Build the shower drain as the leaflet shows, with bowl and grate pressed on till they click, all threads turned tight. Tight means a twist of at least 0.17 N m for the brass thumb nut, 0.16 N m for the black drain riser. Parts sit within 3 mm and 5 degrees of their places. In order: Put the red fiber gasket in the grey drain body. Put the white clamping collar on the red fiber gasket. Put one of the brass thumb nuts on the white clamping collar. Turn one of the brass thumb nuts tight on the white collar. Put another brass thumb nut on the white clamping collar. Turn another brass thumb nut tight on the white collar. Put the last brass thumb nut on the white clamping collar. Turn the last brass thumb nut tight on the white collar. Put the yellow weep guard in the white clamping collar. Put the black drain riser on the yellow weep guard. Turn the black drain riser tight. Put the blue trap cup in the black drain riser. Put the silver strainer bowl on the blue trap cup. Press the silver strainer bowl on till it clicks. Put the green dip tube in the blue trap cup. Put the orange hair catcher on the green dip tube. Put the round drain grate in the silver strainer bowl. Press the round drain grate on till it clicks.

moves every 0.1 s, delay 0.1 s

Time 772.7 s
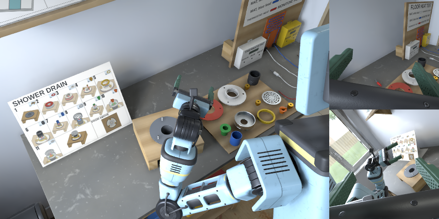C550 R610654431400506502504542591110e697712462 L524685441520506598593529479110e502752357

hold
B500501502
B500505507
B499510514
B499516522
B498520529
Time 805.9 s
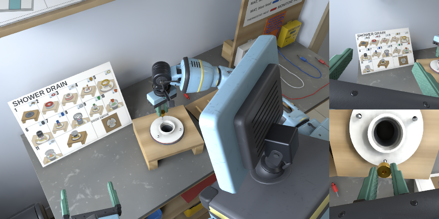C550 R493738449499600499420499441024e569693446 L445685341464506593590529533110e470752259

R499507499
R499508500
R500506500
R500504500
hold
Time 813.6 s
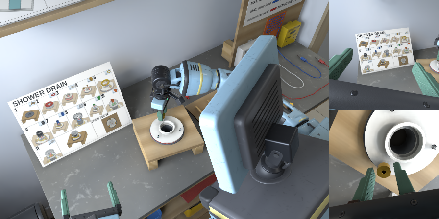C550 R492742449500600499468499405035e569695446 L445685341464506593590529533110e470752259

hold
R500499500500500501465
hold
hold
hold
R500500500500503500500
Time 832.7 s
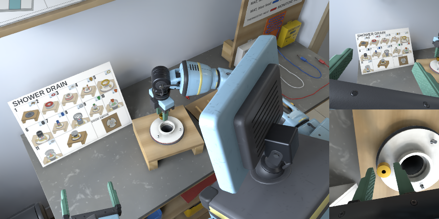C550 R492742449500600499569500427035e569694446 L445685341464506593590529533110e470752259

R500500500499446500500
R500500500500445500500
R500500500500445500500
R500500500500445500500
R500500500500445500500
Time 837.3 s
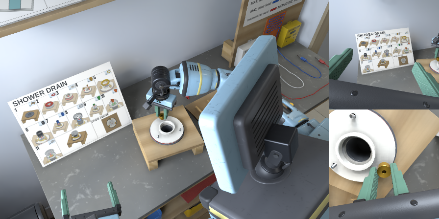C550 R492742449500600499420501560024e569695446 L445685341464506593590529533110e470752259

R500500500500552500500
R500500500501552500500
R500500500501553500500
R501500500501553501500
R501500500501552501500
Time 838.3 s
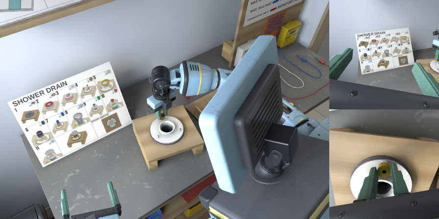C550 R492742449499600499582501557024e569695447 L445685341464506593590529533110e470752259

R500500500500543500500
R500500500500533500500e501497500
R500500500500519500500
hold
hold
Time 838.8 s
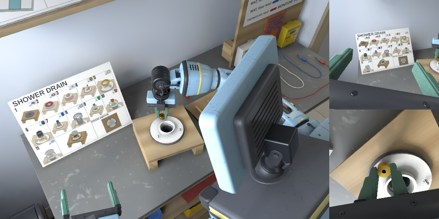C550 R492743449499600498600500492022e569694446 L445685341464506593590529533110e470752259

R500500500500501500513
hold
hold
hold
R500499500
R501490500501499500500
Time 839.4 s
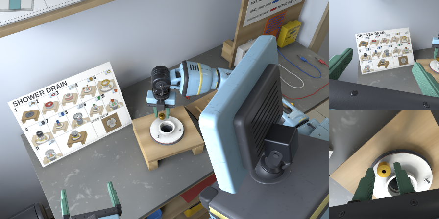C550 R492742449499600498600500491035e569694446 L445685341464506593590529533110e470752259

R503480502501497501507
R510476508503492504500
R518478514504487506500
R525483518505485506500
R529488520506484506500
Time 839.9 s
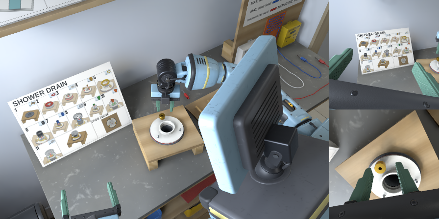C550 R498732453493600503600507505042e580689453 L445685341464506593590529533110e470752259

R530491521507484505500
R531493522508484504500
R531495522509485503500
R531497522509485502500
R531498522510485501500
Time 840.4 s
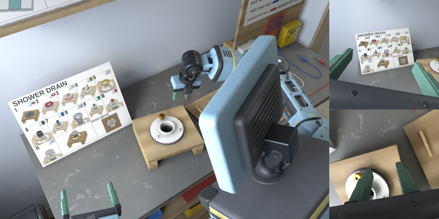C550 R515728465481597515592512536042e603689461 L445685341464506593590529533110e470752259

R532498522510485501500
R532499522510485500500e539499504
R532500522510486499500
R533500522510486497500
R533501522510486495500
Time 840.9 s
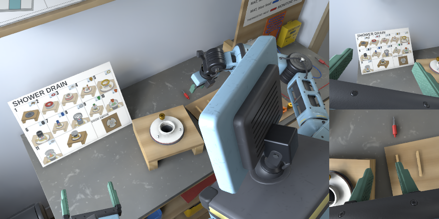C550 R533728477475593528578503562042e624691462 L445685341464506593590529533110e470752259

R534502522509486494500
R535503522507486492500
R536504522505486490500
R535505521502486489500
R535505520500486489500e520500495
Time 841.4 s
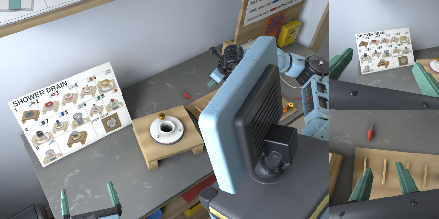C550 R550729488478591535560485578042e637692461 L445685341464506593590529533110e470752259

R534506519498485489500e518499496
R534507518497485489500
R534508518496486490500
R534508518495486491500
R534509519495485491500
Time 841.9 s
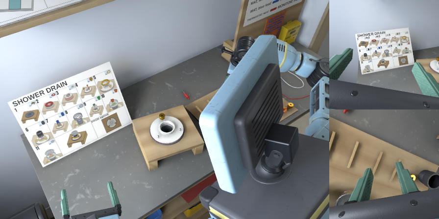C550 R571733499489596525529479593042e648694458 L445685341464506593590529533110e470752259

R533511518494484491500
R532512517494484493500
R532514517493484494500
R532516517492485495500
R528520514492485496500
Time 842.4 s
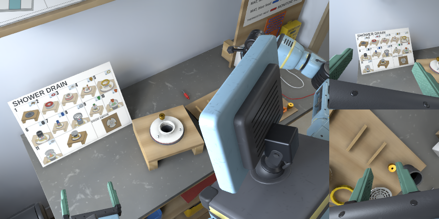C550 R589739509496599511498488599042e651696457 L445685341464506593590529533110e470752259

R524522512493485496500
R516521508494487497500
R508517504496491499500
R503510501498496500500
hold
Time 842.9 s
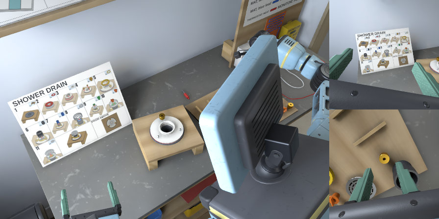C550 R598749514499600500476499597042e650699457 L445685341464506593590529533110e470752259

hold
R499508500e499498501
R499518500
R499523500
R500525500
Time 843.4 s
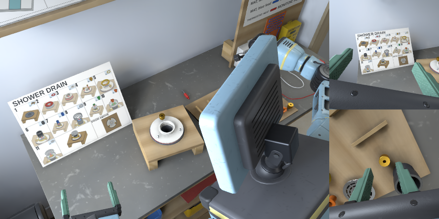C550 R597755514499600500475500597042e650700457 L445685341464506593590529533110e470752259

R500521501
R500515500
R500508500
hold
R500500500
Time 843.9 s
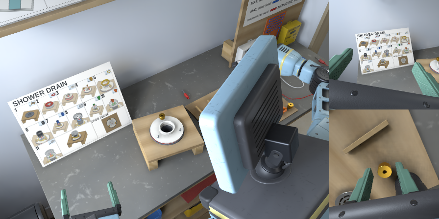C550 R597764514499600500476500597042e649702457 L445685341464506593590529533110e470752259

hold
R500500500500500500460
R500500500500500500460
R500500500500500500460
R500500500500500500472
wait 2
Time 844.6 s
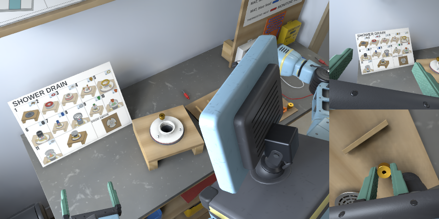C550 R597764514499600500476500597023e649702457 L445685341464506593590529533110e470752259

R500498500500499500500
R499490499500497500500
R497480498500495500500
R490472493500490500500
R483468486500485500500
R476470481500482499500
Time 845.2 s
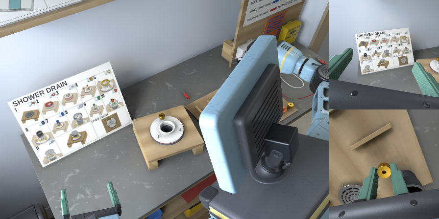C550 R594754511499600500464499593023e649699457 L445685341464506593590529533110e470752259

R472475478499482499500
R469479475499482500500
R468481475500482501500e490491503
R468484474500482500500e486490504
R467485473499482500500
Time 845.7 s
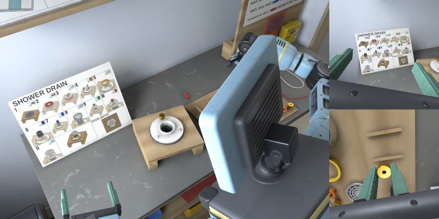C550 R580742500499600500437499578023e645696459 L445685341464506593590529533110e470752259

R466487473499482500500
R467488473500482500500
R467489473500482500500
R466490473500482500500
R466491473499481500500
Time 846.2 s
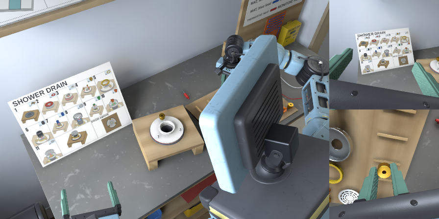C550 R562735485500600500414500551023e634692461 L445685341464506593590529533110e470752259

R466492472499482500500e473491503
R466493472500482500500
R466493472500482500500
R466494472500482501500
R466495473500482501500
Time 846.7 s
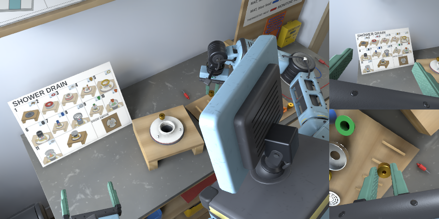C550 R543731470500600500402500518023e619689462 L445685341464506593590529533110e470752259

R466496472500482500500
R465496472500482500500
R465497472500482500500e465495493
R466498472499482500500e466494491
R466498472500482500500
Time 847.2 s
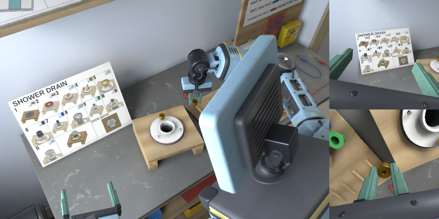C550 R523729453500600499402500480023e596686459 L445685341464506593590529533110e470752259

R466499472500482501500
R465501472500482501500
R465502472500481500500
R466504472500481500500
R467506473500482500500
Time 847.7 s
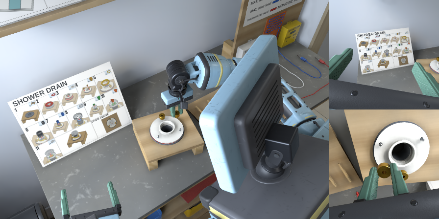C550 R504729437500600499415499447023e576686450 L445685341464506593590529533110e470752259

R468510474500483500500
R471514476500484501500
R480515483500487501500
R489514491500491500500
R496509497500495500500
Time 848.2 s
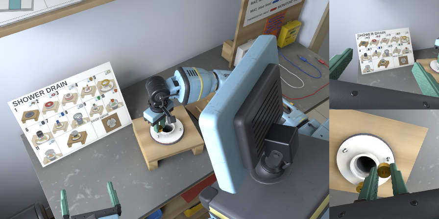C550 R490735426500600499432499426022e564689442 L444685341464506593590529533110e470752259

hold
hold
hold
R500504499
R500508499
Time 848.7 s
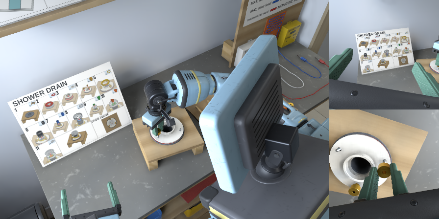C550 R489738425500600499436499423022e563691441 L445685341464506593590529533110e470752259

R501509499
R501506500
R500503500
hold
hold
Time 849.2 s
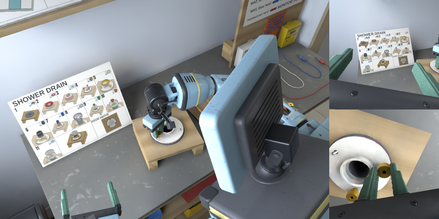C550 R489741425500600499436499423022e563692442 L445685341464506593590529533110e470752259

R500502500
R500504500500502500500
R500504500500514500500
R500502499500528501500
R500502499500540501500e501498501
R500502499499549500500
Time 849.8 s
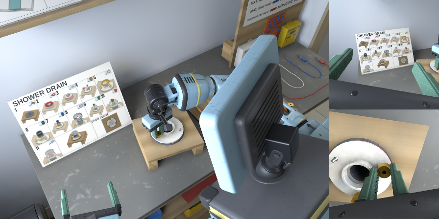C550 R489742425499600499421499439022e564693442 L445685341464506593590529533110e470752259

R500502499499553500500
R500502499500553500500
R500502499500553500500
R500502499500553500500e499496499
R500502499500553500500
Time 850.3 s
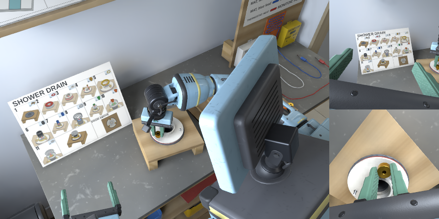C550 R489742425500600499404500530022e563692442 L445685341464506593590529533110e470752259

R500502499500553500500
R500502500500554500500
R500502499500554500500
R500502499500553500500
R500502499500553500500
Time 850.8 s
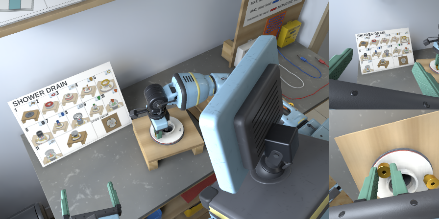C550 R488742425500600498483502599022e563690441 L445685341464506593590529533110e470752259

R500502499500553500500e502495500
R500502499500553500500
R500502499500553500500
R500502499501553500500
R500502499501554500500
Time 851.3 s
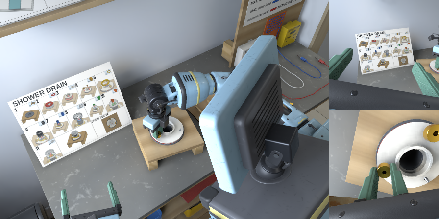C550 R488742425500600498566502575022e564688441 L445685341464506593590529533110e470752259

R500502499500554500500
R500502499500553500500
R500502499500553500500e501493499
R500502499500553500500
R500502499500552500500
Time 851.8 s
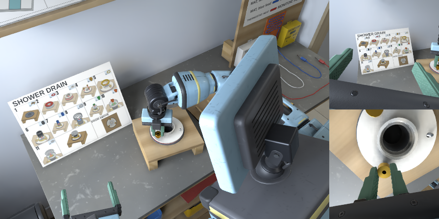C550 R489742425500600499599500484022e564685441 L445685341464506593590529533110e470752259

R500502499500543500500
R500502499500533500500
R500502499500518500500
R500502499500506500500
hold
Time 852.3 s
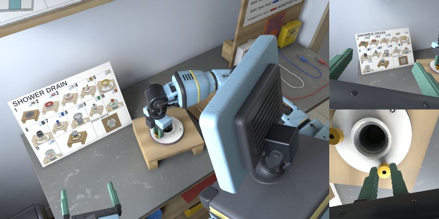C550 R489742425500600498565499424022e564683440 L445685341464506593590529533110e470752259

hold
R500502499500500500513
hold
hold
hold
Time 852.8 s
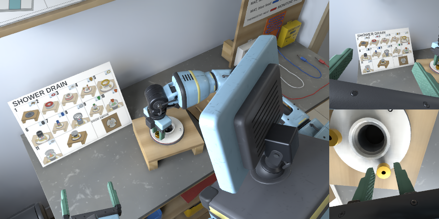C550 R489742424500600498564499423035e564684440 L445685341464506593590529533110e470752259

hold
R500499501
R500498501500497500500
R500498500500485500500
R500499500500471500500
R500501500500458500500
R500501500500450500500
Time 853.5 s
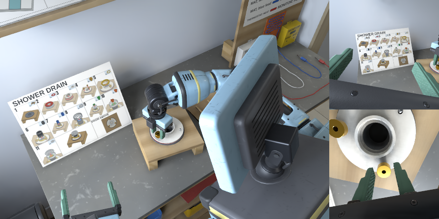C550 R489742425500600498580499440035e564684441 L445685341464506593590529533110e470752259

R500500500500446500500
R500500500500445500500
R500500500500445500500
R500500500500445500500
R500500500500445499500
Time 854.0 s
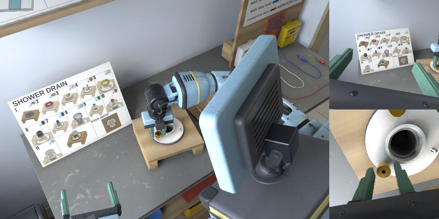C550 R489742425499600498589501545035e564688441 L445685341464506593590529533110e470752259

R500500500500445499500
R500500499500445500500
R500501500500445500500
R500500500500446500500
R499500500499446500500
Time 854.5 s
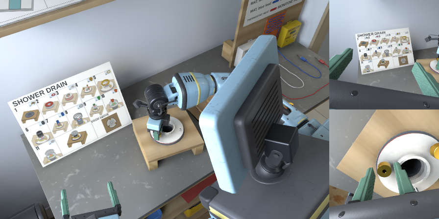C550 R489742425500600499506501600035e564690442 L445685341464506593590529533110e470752259

R500500500499445500500
R500500500500445500500
R500500500500445500500
R500500500500445500500
R500500500500445500500
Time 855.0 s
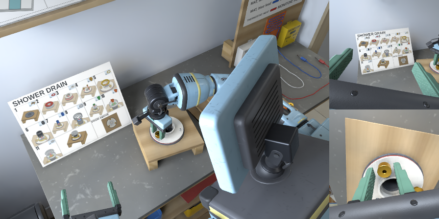C550 R489742425500600499417501556035e564692442 L445685341464506593590529533110e470752259

R500500500500445500500e500499500
R500501500500445500500
R500500500500446500500
R500500500500446499500
R500500500500445500500
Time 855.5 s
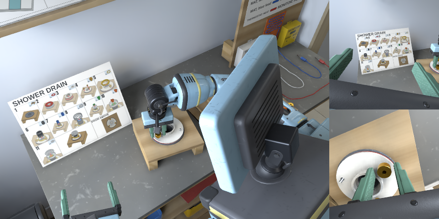C550 R489742425499600499410499457035e564692442 L445685341464506593590529533110e470752259

R500500499500445500500
R500500500500447500500
R500500500500455500500
R500500500500466500500
R500500500500481500500
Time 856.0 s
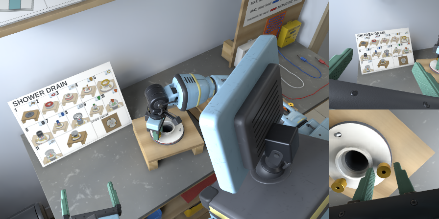C550 R489742425499600498475498403035e564693442 L445685341464506593590529533110e470752259

hold
hold
hold
R500499500500500499465
hold
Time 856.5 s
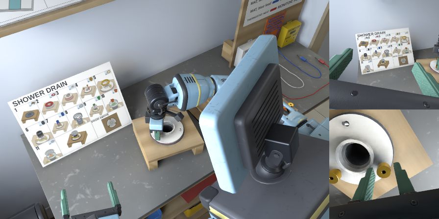C550 R489742425500600498492498400031e564694442 L445685341464506593590529533110e470752259

hold
hold
R500500499500503500500
R500500499500515500500
R500500499500529500500
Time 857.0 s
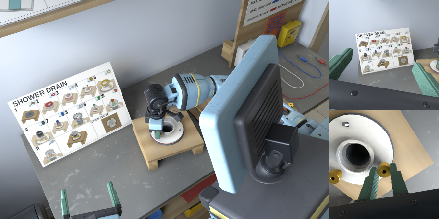C550 R489742425500600498482498402022e563693442 L445685341464506593590529533110e470752259

R500500499500542500500
R500500500500550500500
R500500500501554500500
R500500500501555500500e501496500
R500500500501555500500
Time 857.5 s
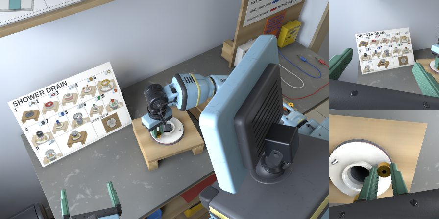C550 R489742425500600498411499455022e563693442 L445685341464506593590529533110e470752259

R500500500500555500500
R500500500500555500500
R500500500500555500500
R500500500501554500500e500494499
R500500500501554500500
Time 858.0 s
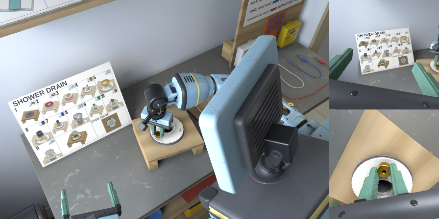C550 R489742425500600498416501554022e563691442 L445685341464506593590529533110e470752259

R500500500500555500500
R500500500500555501500
R500500500501555501500
R500500500500555500500
R500500500500555500500
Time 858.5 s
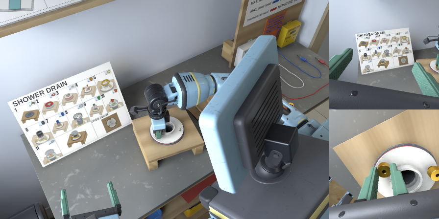C550 R489742425500600498494502600022e564690442 L445685341464506593590529533110e470752259

R500500500501555500500
R500500500500555500500e500494499
R500500500500555500500
R500500500501555500500
R500500500500555500500
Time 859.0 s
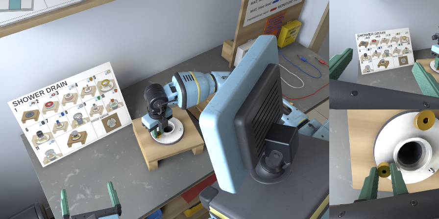C550 R489742425500600498588501547022e564687441 L445685341464506593590529533110e470752259

R500500500500555500500
R500500500500555500500
R500500500500555500500e500493499
R500500500500553500500
R500500500500545500500
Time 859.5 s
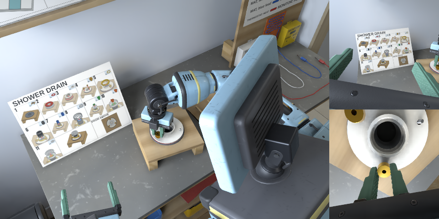C550 R489742425500600498586499448022e564685441 L445685341464506593590529533110e470752259

R500500500500534500500
R500500500500519500500
hold
hold
R500500500500500500513
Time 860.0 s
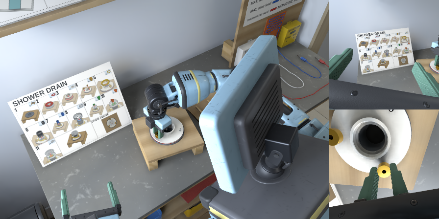C550 R489742425500600498565499424022e564684441 L445685341464506593590529533110e470752259

hold
hold
hold
R500500500500497500500
R500500500500485500500
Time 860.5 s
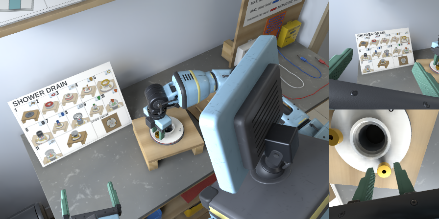C550 R489742425500600498565499424035e564684441 L445685341464506593590529533110e470752259

R500500500500471500500
R500501500500458500500
R500501500500450500500
R500500500500446500500
R500500500500445500500
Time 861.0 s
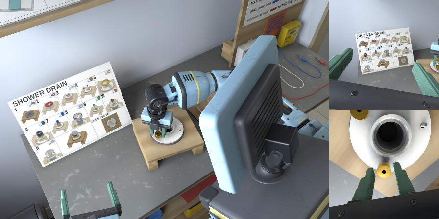C550 R489742425500600498599500484035e564686441 L445685341464506593590529533110e470752259

R500500500500445500500
R500500500500445500500
R500500500500446500500
R500500500500446500500
R500500500500445500500
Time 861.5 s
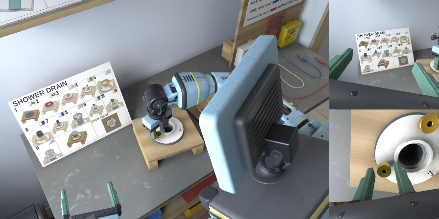C550 R489742425500600498564501577035e564689441 L445685341464506593590529533110e470752259

R500500500500445500500
R500500500500445500500
R500500500500445500500
R500500500500445500500e500499500
R500500500500445500500
